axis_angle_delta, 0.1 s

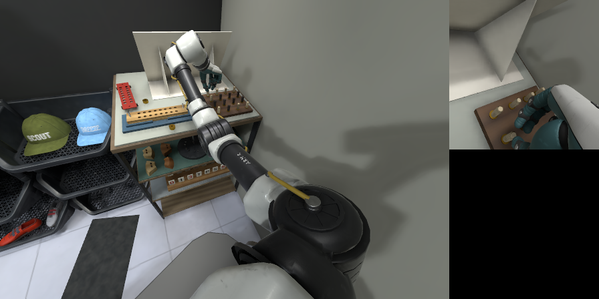R 609 -514 96, 1 -5 -100, 18 -98 5, 10, tips 16 34 123, 23 59 124, 6 60 124, -10 40 65, -21 39 59. Base. Head -46 45. Camera 110 -63 456, 40 -51 -76, -71 -70 9

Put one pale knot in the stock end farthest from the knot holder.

position: -0.3 -1.0 -1.9; rotation: -0.01 -0.06 -1.00 2.2; gripper: 1.0; thumb: -0.1 0.0 0.1; index: 0.1 0.2 0.1; middle: 0.0 0.1 0.1; ring: 0.0 0.0 0.1; little: 0.0 0.0 0.0
base: 0.0 0.0 0.0
